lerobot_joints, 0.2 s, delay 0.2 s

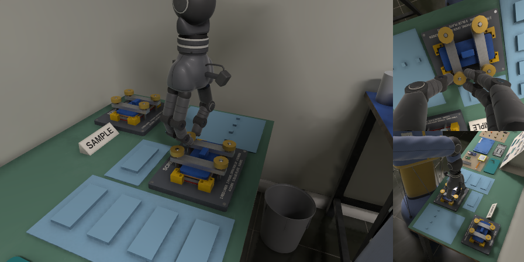R joints 113 10 -107 121 -68 13 90, 551 100 869, 0 0 -100, -34 94 0, 21, tips 0 -22 177, 15 21 178, -15 21 178. Torso joints 562. Camera 114 341 1157, 75 -44 -50, -49 -87 4
{"j1.pos": 113.1, "j2.pos": 10.4, "j3.pos": -107.1, "j4.pos": 120.7, "j5.pos": -67.6, "j6.pos": 13.1, "j7.pos": 89.6, "grip.pos": 14, "thumb_x.pos": 0.0, "thumb_y.pos": -22.4, "thumb_z.pos": 176.8, "index_x.pos": 15.2, "index_y.pos": 20.8, "index_z.pos": 177.6, "middle_x.pos": -15.2, "middle_y.pos": 20.7, "middle_z.pos": 178.1, "t1.pos": 561.6}

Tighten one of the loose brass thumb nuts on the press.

{"j1.pos": 115.8, "j2.pos": 10.3, "j3.pos": -107.8, "j4.pos": 121.0, "j5.pos": -66.0, "j6.pos": 15.3, "j7.pos": 60.3, "grip.pos": 20, "thumb_x.pos": 0.0, "thumb_y.pos": -27.2, "thumb_z.pos": 175.9, "index_x.pos": 15.2, "index_y.pos": 26.0, "index_z.pos": 177.7, "middle_x.pos": -15.2, "middle_y.pos": 25.1, "middle_z.pos": 178.0, "t1.pos": 562.7}
